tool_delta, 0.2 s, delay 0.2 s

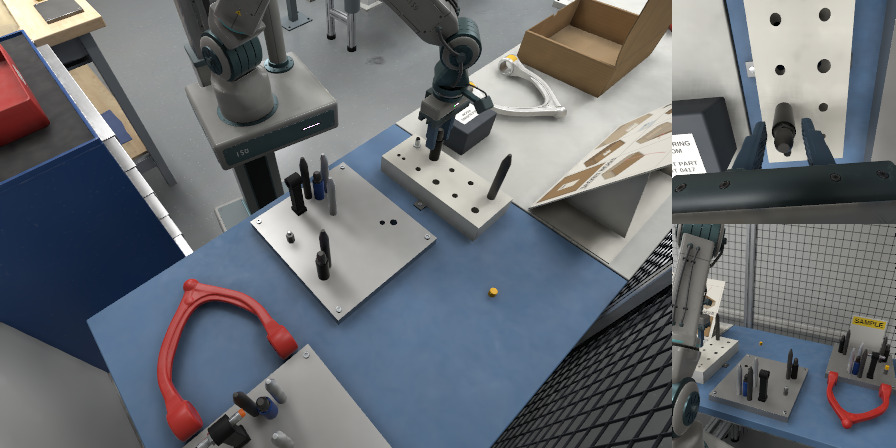R 207 599 659, 0 100 0, -76 0 -65, 38. Camera 711, -4 81 58, 100 4 0

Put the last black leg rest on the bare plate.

R500500499500500500500
